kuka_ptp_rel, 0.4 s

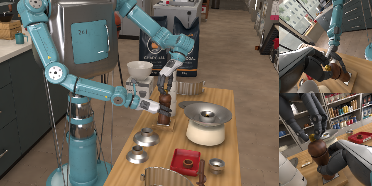R joints 30 1 -55 60 34 -9 58, 492 134 862, 2 87 -49, 100 -1 2, 38, tips 15 20 125, 21 72 125, 4 74 125. L joints 47 28 -40 83 75 -79 -51, 492 137 958, 0 1 -100, -12 99 1, 25, tips 15 -27 124, 24 -66 125, 6 -66 125. Torso joints 398. Base. Camera 1386 -862 1490, -67 63 -38, 68 73 2

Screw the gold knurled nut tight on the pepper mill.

R: PTP_REL {A1 -0.01, A2 0.03, A3 0.05, A4 0.11, A5 -0.02, A6 -0.09, A7 0.01}
R: GRIP(22.8)
L: PTP_REL {A1 -10.49, A2 0.53, A3 2.78, A4 19.38, A5 -33.60, A6 3.64, A7 53.46}
L: GRIP(25.3)
